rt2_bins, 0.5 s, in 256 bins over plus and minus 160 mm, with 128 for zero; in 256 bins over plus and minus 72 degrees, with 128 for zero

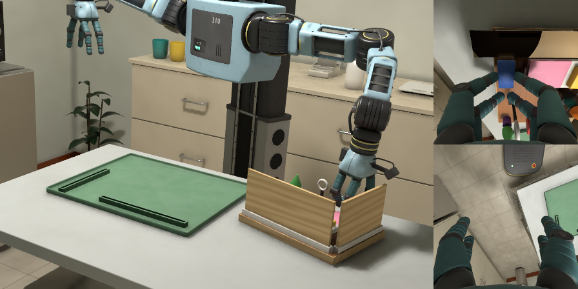R 432 -196 294, 0 0 -100, 0 100 0, 112, tips 19 -66 131, 19 66 131, -19 66 131, -19 -66 131. L 207 651 56, 3 -10 -99, 99 10 2, 21, tips 18 19 131, 19 -18 130, -19 -9 128, -19 10 128. Base. Camera 1240 1401 577, -61 -73 -31, -78 63 6

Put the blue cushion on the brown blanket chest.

0 128 128 128 128 128 128 0 128 128 128 128 128 128 128 128 128 128 128 128 128 128 124 128 128 128 240 128 128 128 128 127 129 128 128 128 128 128 128 128 128 128
